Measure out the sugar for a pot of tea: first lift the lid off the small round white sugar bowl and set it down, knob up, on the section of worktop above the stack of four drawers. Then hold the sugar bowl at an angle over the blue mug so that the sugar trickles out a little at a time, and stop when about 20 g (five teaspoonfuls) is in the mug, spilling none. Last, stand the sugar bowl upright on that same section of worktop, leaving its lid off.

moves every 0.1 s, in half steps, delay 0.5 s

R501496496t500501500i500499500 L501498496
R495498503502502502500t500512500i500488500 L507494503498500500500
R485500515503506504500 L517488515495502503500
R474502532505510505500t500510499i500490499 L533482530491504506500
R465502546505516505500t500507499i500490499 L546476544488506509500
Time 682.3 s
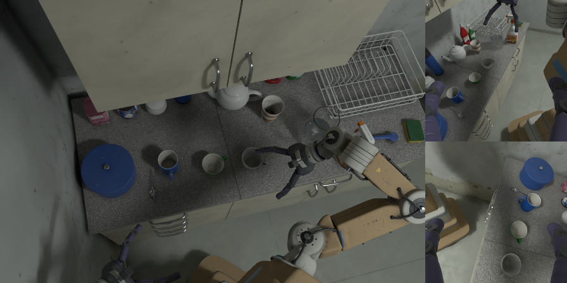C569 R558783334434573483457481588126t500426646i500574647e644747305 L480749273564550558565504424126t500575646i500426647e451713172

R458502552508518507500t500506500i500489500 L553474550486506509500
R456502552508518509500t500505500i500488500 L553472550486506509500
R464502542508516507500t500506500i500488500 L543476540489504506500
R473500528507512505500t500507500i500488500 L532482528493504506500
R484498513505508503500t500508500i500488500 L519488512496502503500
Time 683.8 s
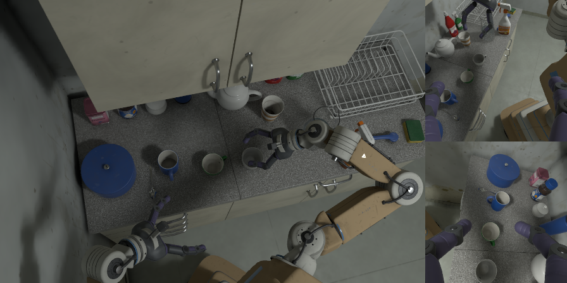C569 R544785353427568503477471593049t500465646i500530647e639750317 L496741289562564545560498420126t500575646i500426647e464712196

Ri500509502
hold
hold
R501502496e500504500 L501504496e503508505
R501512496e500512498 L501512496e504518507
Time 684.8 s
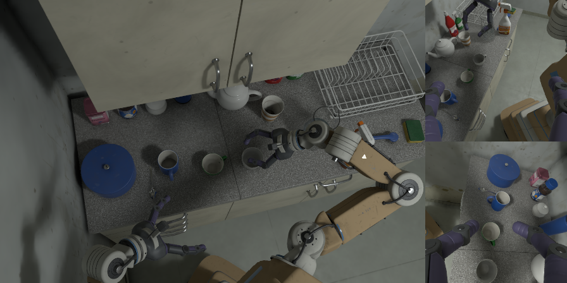C569 R544786352427568503477471593041t500471646i500528646e639751316 L495743289562564545560498420126t500575646i500426647e464713196

R502546498e500540498 L501546496e499544504
R501542496e500538498 L501540496e501544504
R501540496e498538500 L501540496e501544504
R501534496e498538500 L501538496e501544506
R502536498e498538500 L501538496e501544504
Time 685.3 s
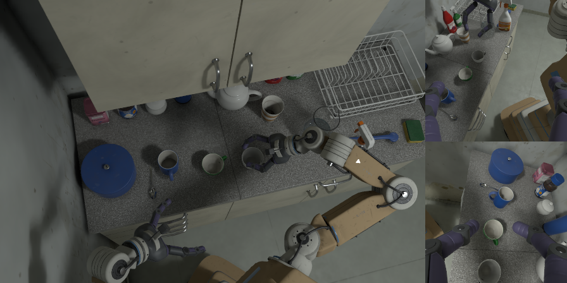C569 R544799352427568503477471593041t500471646i500529646e639760315 L495756290562564545560497420126t500575646i500426647e464724196

R502540498e498540500 L501542496e499544504
R501540496e498540500 L501540496e499544504
R499536496e498540500 L501538496e501544506
R499538496e498538500 L501538496e501544506
R502538498e498540500 L501538496e499544504
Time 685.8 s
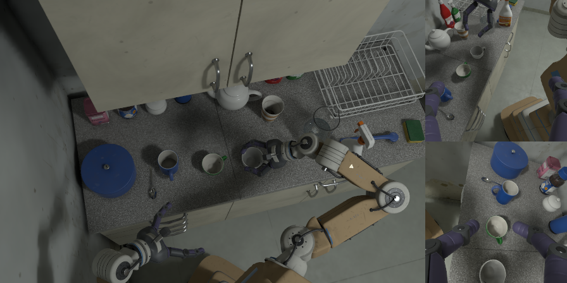C569 R544810352427568503477471593041t500471646i500529646e639771315 L495767290562564545560498420126t500575646i500426647e464735196

R502540498e498540500 L501540496e499544504
R501536496e498538500 L501538496e499544504
R501538496e498538500 L501540496e499544504
R499538496e498540500 L501540496e499544504
R500540498e498540500 L501540496e499544504
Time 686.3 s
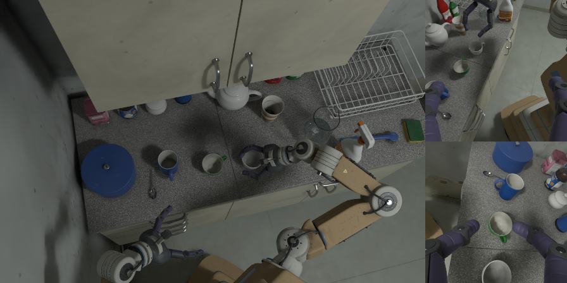C569 R544820352427568503477471593041t500471646i500529646e639781314 L495777290562564545560497420126t500575646i500426647e463746196

R502542498e498542500 L501542496e499546506
R502540498e498542498 L501540496e499546506
R501542496e498542498 L501542496e499546504
R501544496e498542498 L501544496e497546505
R501536496e498540498 L501538496e499544504
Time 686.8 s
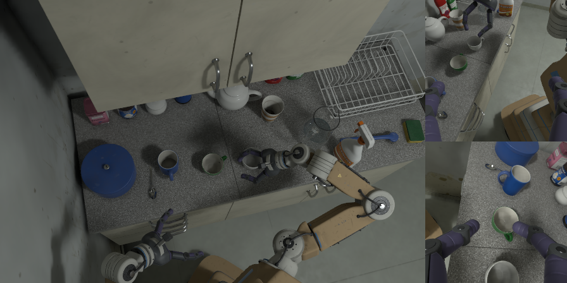C569 R544833352427568503477471593041t500471646i500529646e639792314 L495790289562564545560498420126t500575646i500426647e463757196

R501530496e496538499 L501532496e499544506
R500520498e496530499 L501522496e499538506
R500510498 L502512498e499522504
Le501508504
hold
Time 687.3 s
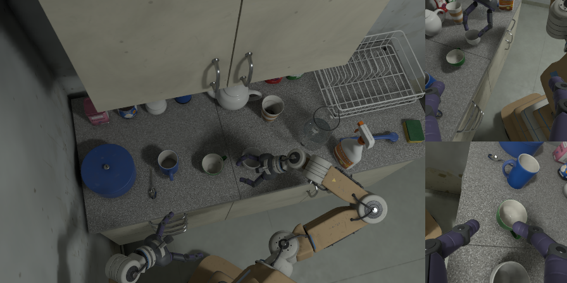C569 R544843352427568503477472593041t500471646i500529646e639803313 L495800289562564545560497420126t500575646i500426647e463768196

L501500496
hold
hold
R494498511498502502500
R487494527
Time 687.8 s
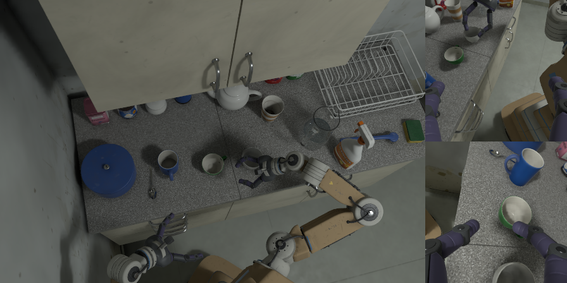C569 R544846352427568503477471593041t500471646i500529646e638807312 L496803289562564545560498420126t500575646i500426647e463773196

R477492548497504505500
R468490562495508507500
R461490578494510509500
R455488589494510511500
R450488592494512511500
R446488593494516511500
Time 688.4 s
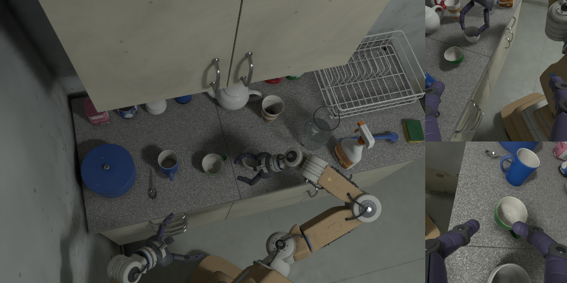C569 R541846358425567503479473594041t500471646i500529646e636807317 L496803289562564545560498420126t500575646i500426647e463773196

R441492588494520511500
R434496585494524511500
R427500579494528511500
R419504572494532511500
R415506563494536509500
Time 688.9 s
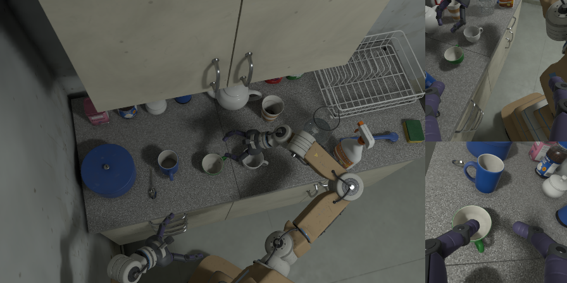C569 R527843384420559506492479597041t500471646i500529646e623810335 L495803290562564545560498420126t500575646i500426647e463773196

R415510553496538509500
R413510545496540509500
R415510542496540509500
R415510542497540507500
R413510543497540507500
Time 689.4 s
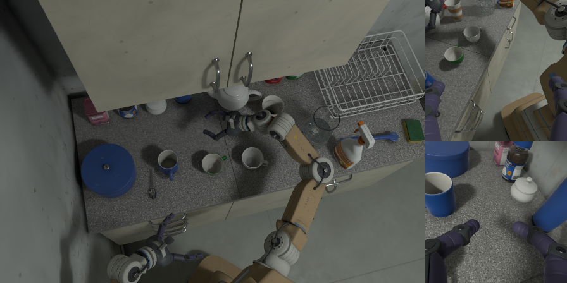C569 R507845404418553524519486597041t500471646i500529646e602825350 L495803290562564545560498420126t500575646i500426647e463773196

R415510542496538509500
R416508540496538509500
R430506535497534507500e403520488
R439504529499530506500e410522482
R457504519499522504500
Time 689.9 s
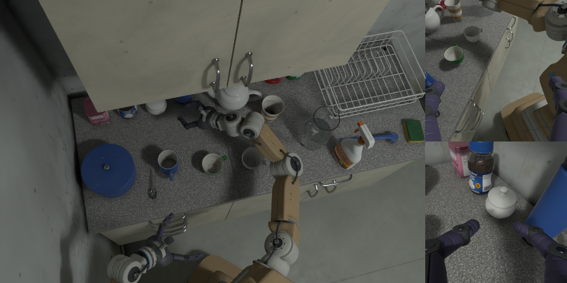C569 R484850417427550548552493585041t500471646i500529646e579835354 L495803289562564545560498420126t500575646i500426647e463773196

R470500512501516504500
R487494507
R498494500
hold
hold
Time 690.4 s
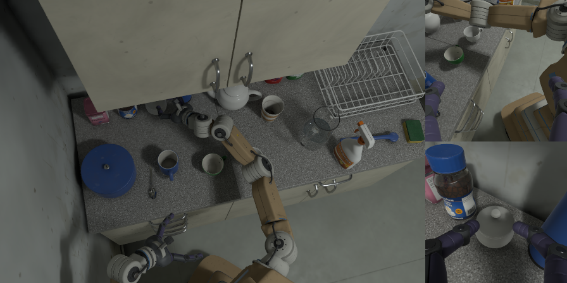C569 R469853425438548561570500571041t500471646i500529646e557839352 L495804289562564545560497420126t500575646i500426647e463773196

R501494496
hold
R501494496
R501494494
hold
R501494496
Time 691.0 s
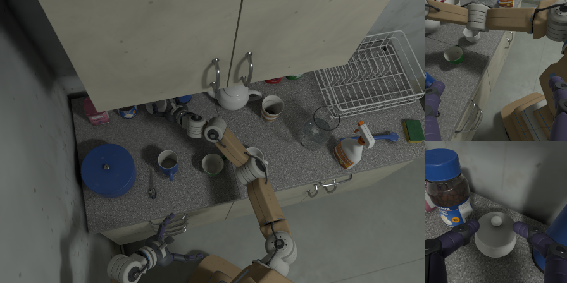C569 R467853427440547564573500569041t500471646i500529646e554839351 L495803289562564545560498420126t500575646i500426647e463773196

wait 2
R496506503t500501500i500498500
R491518508t500505499i500493499
R489526515t500501500i500498500
R487528517t500505499i500493498
R487524515t500501500i500498500
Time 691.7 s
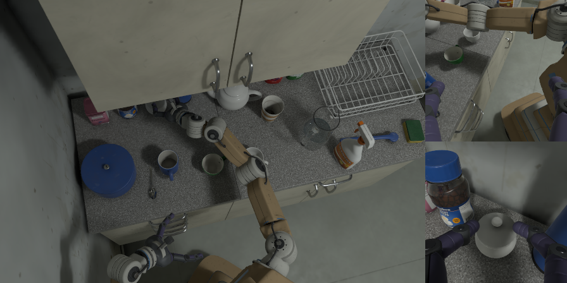C569 R467853427440547564573500569041t500471646i500529646e554839351 L496803289562564545560498420126t500575646i500426647e463773196

R488518511500502500500t500505499i500492498
R488512509t500501501i500500501
R489510506500500500500t500499501i500503501
R496504503i500505502
R502498498
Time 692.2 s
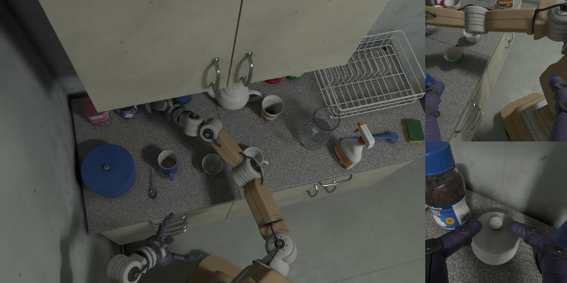C569 R463860431439547564573500569030t500476645i500522645e549838349 L495803290562564545560498420126t500575646i500426647e463773196

hold
Rt500505500i500495500
hold
Rt500505500i500495500
Rt500505500i500495500
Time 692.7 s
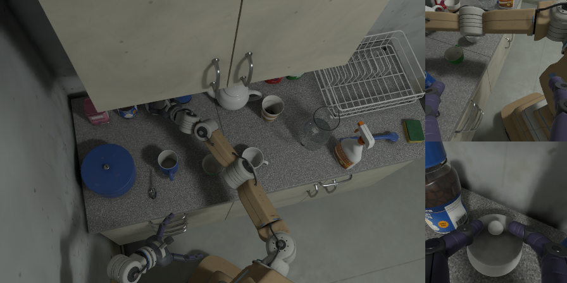C569 R461863434440548564573500569032t500475646i500524647e543835347 L495803289562564545560498420126t500575646i500426647e463773196

Rt500505500i500495500
Rt500505500i500495500
Rt500501500i500498500
Rt500504498i500492497
Rt500508496i500486494
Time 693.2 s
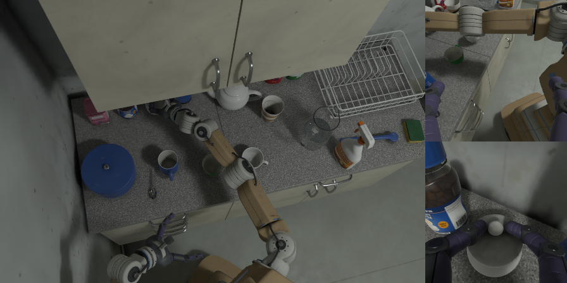C569 R461863434440548564573500568020t500482646i500518647e543835347 L495803289562564545560498420126t500575646i500426647e463773196

Rt500511496i500483493
R503494493t500510496i500485494
R503486493t500511496i500484494
R503476493t500510496
R503468493
R503464493
